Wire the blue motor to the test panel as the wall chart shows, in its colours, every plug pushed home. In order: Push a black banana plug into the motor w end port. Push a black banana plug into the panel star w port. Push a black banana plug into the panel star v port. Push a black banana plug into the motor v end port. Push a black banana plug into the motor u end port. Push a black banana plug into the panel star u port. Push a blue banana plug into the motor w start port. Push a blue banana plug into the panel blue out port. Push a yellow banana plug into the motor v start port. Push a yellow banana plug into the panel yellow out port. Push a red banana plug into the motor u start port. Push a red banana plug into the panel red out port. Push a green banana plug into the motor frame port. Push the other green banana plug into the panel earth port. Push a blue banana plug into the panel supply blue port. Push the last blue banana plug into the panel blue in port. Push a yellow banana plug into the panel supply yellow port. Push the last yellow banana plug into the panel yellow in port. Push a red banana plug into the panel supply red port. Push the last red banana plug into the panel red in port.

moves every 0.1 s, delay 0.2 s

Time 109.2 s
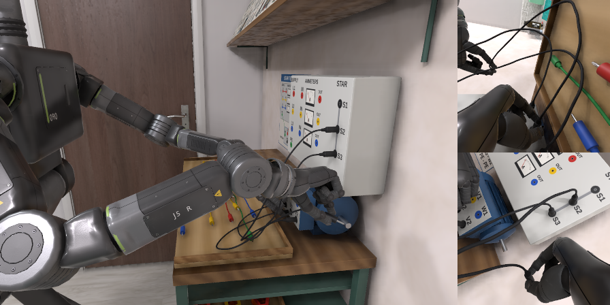C516 R548569372557582500563456565001t513535625i516558626m507544567r490542559l478541553e436559330 L535595422567574501488510599000t515464624i516443626m507456573r490460564l478461559e440552493

L505497503m500500497r500500497l501499498
L508497505m500500497r500500497l501499498
L510497507m500500497r500500497l500500498
L511497508m500500497l500500498
L512497508t504464481i507538477m500500497r500499497l500500498
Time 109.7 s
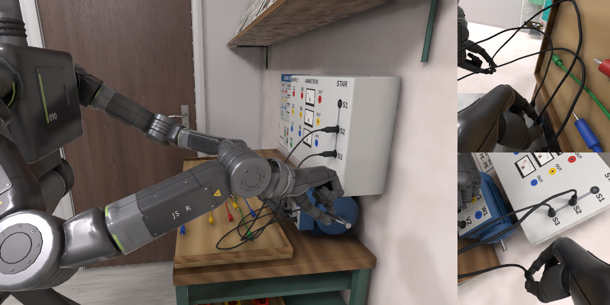C516 R548569372557582500563456564001t513535625i516558626m507544567r490542559l478541553e436559330 L536595423567575500488510599000t516463624i517443626m507456568r490460560l479460555e441551491

L510498507
L508498506m500499498l500499498
L504499503
L499500500m500499498r499499499
L499500500
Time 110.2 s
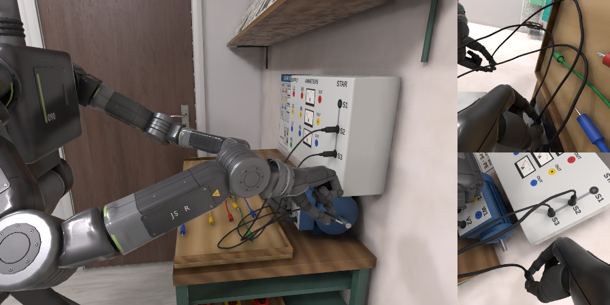C516 R548569372557582500563456564001t513535625i516558626m507544567r490542559l478541553e436559330 L537595423566575500489510599000t516463624i517443626m507455564r490459557l479459552e441550490

hold
L500499501
hold
hold
hold
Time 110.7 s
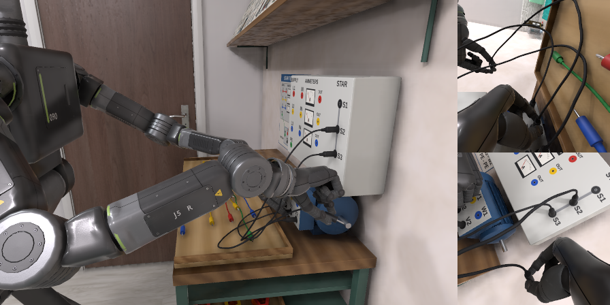C516 R548569372557582500563456565001t513535625i516558626m507544567r490542559l478541553e436559330 L537595423567574501488510599000t515463624i516443626m507455562r490458556l478459551e441551491

Lt502480492i503521491
L500499501t500501500i500501500
L498499501i498499500
L495498501t499501500i496498500
L490492502t500501499i499498499
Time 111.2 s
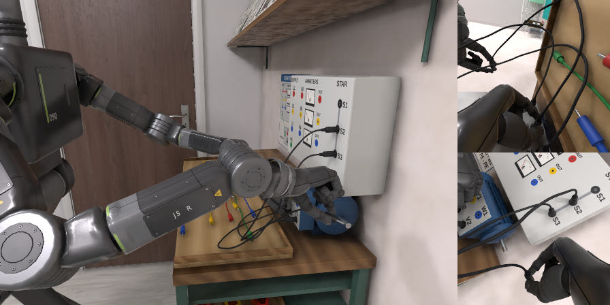C516 R548569372557582500563456565001t513535625i516558626m507544567r490542559l478541553e436559330 L537595423567574501488510599002t515466624i518441626m507455562r490458556l478459551e441551491

L484488501t500502499i499498499
L476486500t500505500i499495499m500501504r500500503l500501502
R497498501500499499500 L469486500501500500500r500501504l500502505
R493497501499497499500 L461483499502499497500i499498500m500501507r501503505
R487494502499494498500 L456480499504499493500m500500504r500501505
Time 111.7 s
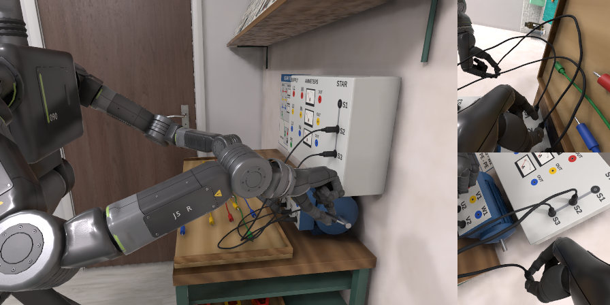C516 R548569372557582500562456565001t513535625i516558626m507544567r490542559l478541553e436559329 L528590423567574501488510599009t515470624i516436625m507456565r490459559l478460554e437553498

R478485505499489496500 L454472501507499488500r500500504l501500502
R472475508498485495500 L456464504509498485500m499500502r500499503
R472464513498483495500 L463456508508496483500r500500502l501500502
R476456518498483495500t503509497i501491497 L473452511507493484500m500500502r500500502l500500502
R484450522498482495500t503511497i501490497m500500499 L487448514506489486500m500500502
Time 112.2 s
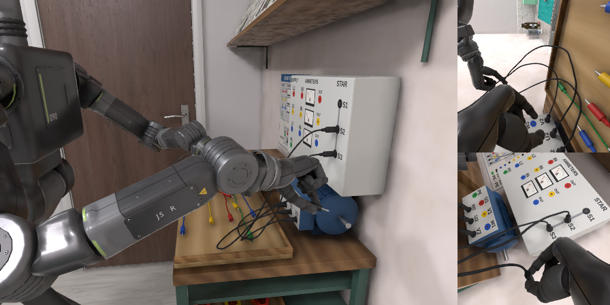C516 R538561375561578510546455576001t513535625i516558626m507544567r490542559l478541553e432556321 L508575424580559511486501599010t515471624i515436626m506456570r490460565l479461558e427561507

R490449523497482495500t503512497i502489497m500500498r500501499l500500499 L499447516506485488500m500500502
R497447524498482495500t502513496i502488496m500500497r500501498l500501498 L512447517505482489500m500500502
R501448524498483495500t502514496i502486495 L521449517504481490500m500500502
R508449525498483494500t502512496i502488495 L532455517504481491500
R513453524498483494500t502513496i502487496m500501499 L539461516504481492500
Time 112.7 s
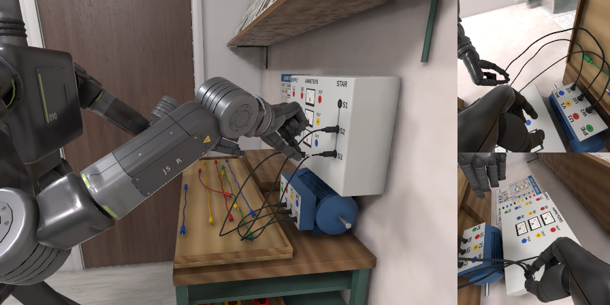C516 R534536386563573525517455588001t513535625i516557626m507544564r490543557l478542552e441546322 L509549432585539536461498592010t515471624i515436626m506456573r490460566l478461559e432559502

R519460521498484495500t502514495i502487495r500501499 L544470514504480493500
R523470516498486496500 L547478512505480493500
R524481512499491497500i502486495 L544487509505481492500
R521490508499495498500 L539494506505483492500
R515495504 L528499503504487493500e511483476
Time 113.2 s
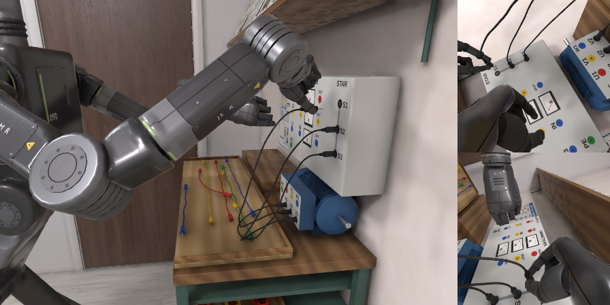C516 R544519396561569539491457590001t513535624i516557626m507545563r490543556l478542551e457532336 L531535440571525566432498574010t515471624i515436626m506456574r490460566l478461559e443549488

R509497502t502510497i502490497 L518500501503491495500e509484485
R503498502t502507498i501493498m500499501r500499501 L507500501502495497500
R500499502m500499502r500499502l501499501
R499498501m500499503l501499502 L499499501
Ri501492498r500499502
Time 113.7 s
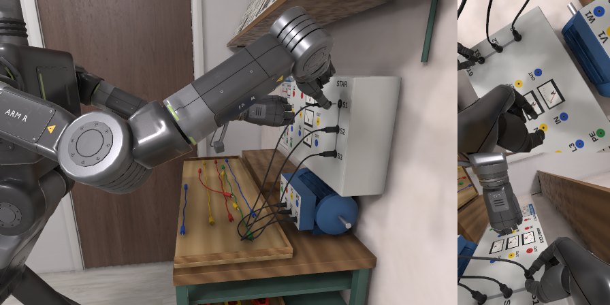C516 R549518397561569540489458590001t513535624i516558626m507545564r490543557l478541552e460529340 L539535441562517577422500562010t515471624i515436626m506456574r490460566l478461559e446543481

hold
hold
hold
hold
hold
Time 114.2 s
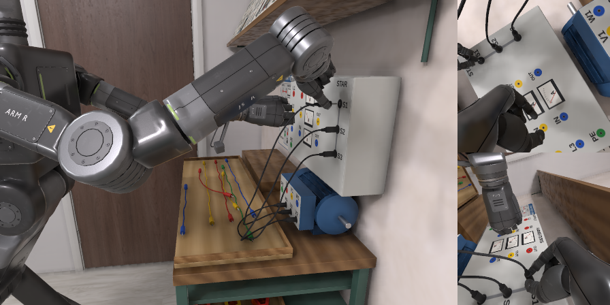C516 R549518397561569539489458590001t513535624i516558627m507544566r490542559l479541553e460529340 L539535441562517577422500563010t515471624i515436625m506456574r490460566l478461559e446543481

hold
hold
R500499501
R501498501500500501500
R502498501500499501500
R503498501t500507498m500500501l500500501
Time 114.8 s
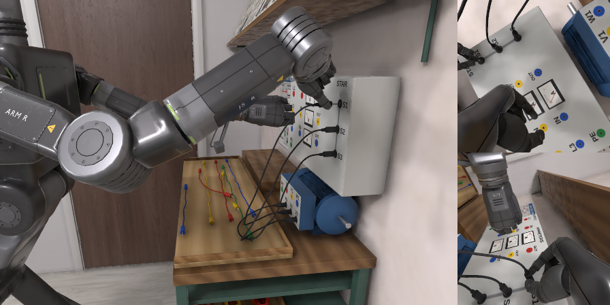C516 R550518397560569539490458590001t513535624i516558627m507544566r490542559l479541553e460528341 L539535441562517577422500563010t515471624i515436625m506456574r490460566l478461559e446543481

R504499502
R505498502
R504499502
R503499501
R503500501t500509498i502491497
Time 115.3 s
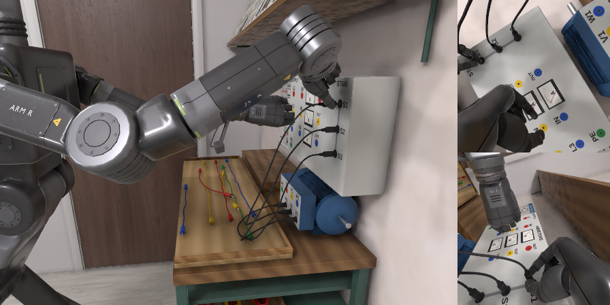C516 R552518397560570540489458590001t513535624i516558627m507544567r490542559l478541554e461526343 L539535441562517577422500563010t515471624i515436626m506456574r490460566l478461559e446543481

Rt500510497i502489496m500500499l500500499
Rt501511497i502489496m500500498r499501498l500501498
Rt501513496i502488496m500500497
Rt501514496i502487496r500501498l500501498
Rm500501498
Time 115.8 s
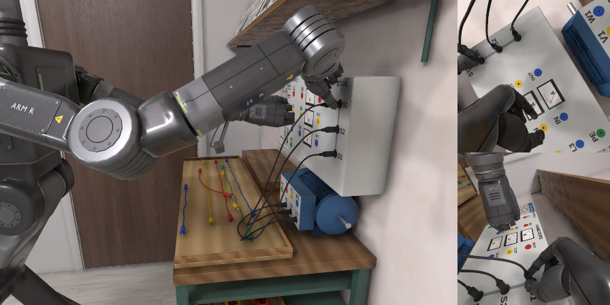C516 R553518397560570540489458590001t513535625i517557626m507544565r490542558l478541552e462525344 L539535441562517577422500563010t515471624i515436625m506456574r490460566l478461559e446543481

Rt500507498i500493498m500501500
R499499501t500499500i500500499m500500501r500500501l500500501
R498500501500501499500i500501500
R496502501500502497500t500498500i500501500
R495502501500501496500t500498500i500502500
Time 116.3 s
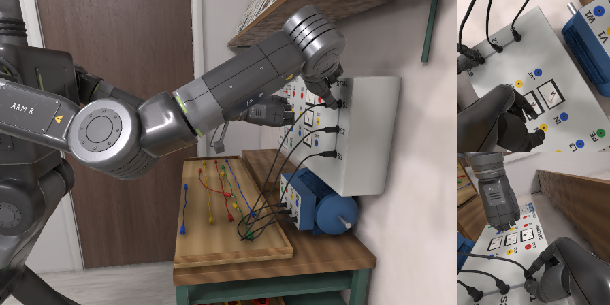C516 R553518397560569540489458590003t513534625i517558626m507545565r490543557l478542552e462526343 L539535441562517577422500563010t515471624i515436625m506456574r490460566l478461559e446543481

Rt500497500i500502500 L498498501
Rt501496500i499505499m500500502r500499502l500500501
Rt501498500i499504499l501497503
Rt502507499i500493499m499499509r500498508l501497507
Rt501507500i500495500
